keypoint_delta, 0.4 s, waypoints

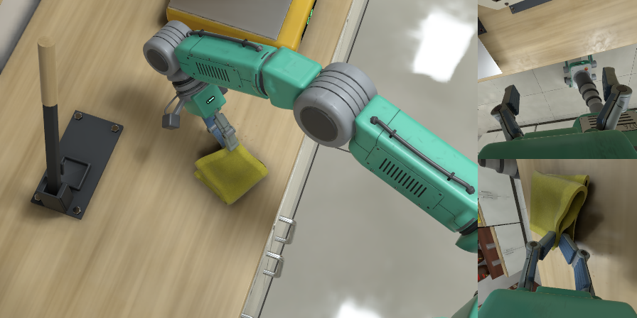R 7 1348 625, 48 72 -50, -50 69 52, 7. L -162 1028 67, 0 100 0, 37 0 93, 116. Base. Camera 1377, 2 92 40, 100 -2 0

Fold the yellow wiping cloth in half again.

R521479477461549540460532541 L501500499500499501500499501 B500500500
